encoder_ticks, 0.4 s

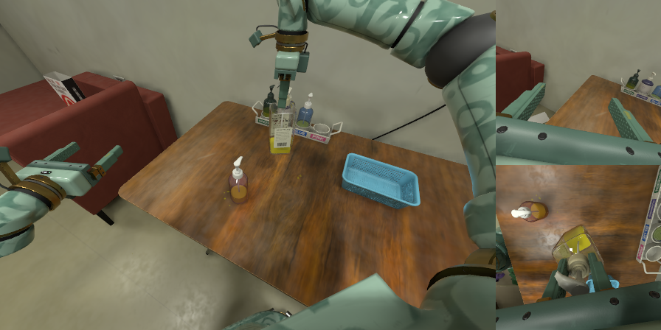R joints 117 41 -95 78 -122 125 118, 567 -275 311, -3 0 -100, 82 -57 -2, 31. L joints 70 66 -78 122 -5 -36 -82, 588 208 261, 90 -42 -13, -42 -91 -2, 100. Torso joints 273. Base. Head -20 48. Camera 167 -27 556, 63 -23 -74, -34 -94 0
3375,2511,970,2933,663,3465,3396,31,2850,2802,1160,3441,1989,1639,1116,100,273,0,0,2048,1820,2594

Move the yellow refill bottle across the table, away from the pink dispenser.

3286,2629,962,2959,651,3360,3343,23,2848,2802,1160,3442,1986,1637,1117,100,273,0,0,2048,1822,2593
